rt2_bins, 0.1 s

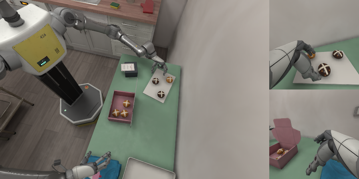R 696 -280 179, -6 70 -71, 87 39 31, 104, tips 9 -10 133, 25 112 135, 6 113 135, -11 113 131. L 724 449 105, 26 -39 -88, -92 -37 -11, 81, tips 11 -2 134, 26 -100 136, 7 -100 135, -11 -43 71. Base. Camera 829 -201 976, -19 41 -89, 85 52 6

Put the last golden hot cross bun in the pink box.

0 128 128 128 128 128 128 0 128 128 128 128 128 128 128 128 128 128 128 128 142 140 126 128 128 136 55 128 128 128 128 128 128 128 128 128 128 128 128 128 128 128
